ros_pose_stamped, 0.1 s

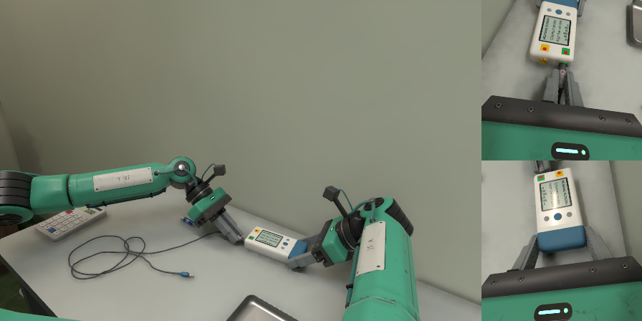R 691 -331 19, 0 75 -66, 100 0 -1, 70. L 670 -176 20, 0 -78 -62, -100 -1 0, 10. Camera 159 -461 458, 81 44 -38, 49 -87 3
right_pose: {position: {x: 0.6913, y: -0.3306, z: 0.0190}, orientation: {x: -0.645, y: -0.645, z: -0.288, w: 0.291}}
right_gripper: {position: 0.0698}
left_pose: {position: {x: 0.6699, y: -0.1759, z: 0.0205}, orientation: {x: 0.639, y: -0.634, z: 0.308, w: 0.309}}
left_gripper: {position: 0.0105}

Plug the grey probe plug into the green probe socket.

right_pose: {position: {x: 0.6913, y: -0.3253, z: 0.0186}, orientation: {x: -0.646, y: -0.644, z: -0.288, w: 0.292}}
right_gripper: {position: 0.0598}
left_pose: {position: {x: 0.6698, y: -0.1876, z: 0.0202}, orientation: {x: 0.638, y: -0.634, z: 0.309, w: 0.309}}
left_gripper: {position: 0.0000}
